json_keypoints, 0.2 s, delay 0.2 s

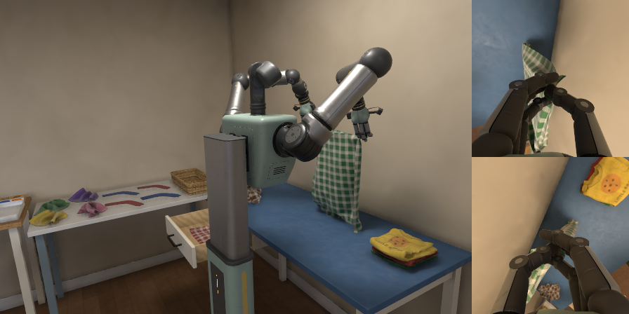R 573 -117 1332, 42 3 -91, -81 -45 -38, 0, tips 0 4 139, 23 -7 141, 0 17 150, -23 -8 141. L 573 210 1355, 42 -3 -91, 91 2 42, 0, tips 0 1 141, 23 4 142, 0 -15 149, -23 -1 144. Base. Camera -666 -1031 1559, 50 84 -21, 86 -52 -5
{"right": {"points": [523.6, -120.6, 1441.5, 581.5, -112.7, 1336.3, 565.4, -121.7, 1328.6], "thumb": [0.0, 4.4, 139.4], "index": [23.0, -7.2, 140.9], "middle": [0.0, 16.6, 150.5], "ring": [-23.0, -7.9, 141.1]}, "left": {"points": [523.1, 214.3, 1464.3, 582.1, 210.4, 1359.4, 563.9, 210.0, 1351.1], "thumb": [0.0, 1.1, 141.5], "index": [23.0, 3.5, 141.7], "middle": [0.0, -15.1, 148.5], "ring": [-23.0, -0.6, 144.0]}, "base": [0.0, 0.0, 0.000]}

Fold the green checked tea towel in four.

{"right": {"points": [487.1, -120.8, 1405.7, 537.7, -113.9, 1296.6, 521.0, -122.9, 1290.2], "thumb": [0.0, 14.6, 132.4], "index": [23.0, -6.4, 140.9], "middle": [0.0, -9.1, 139.7], "ring": [-23.0, -6.7, 141.1]}, "left": {"points": [486.1, 216.3, 1430.0, 537.3, 212.4, 1321.1, 518.5, 212.0, 1314.1], "thumb": [0.0, -13.5, 132.3], "index": [23.0, 2.8, 141.8], "middle": [0.0, 6.0, 140.3], "ring": [-23.0, 4.6, 141.1]}, "base": [-0.1, -0.2, 0.000]}
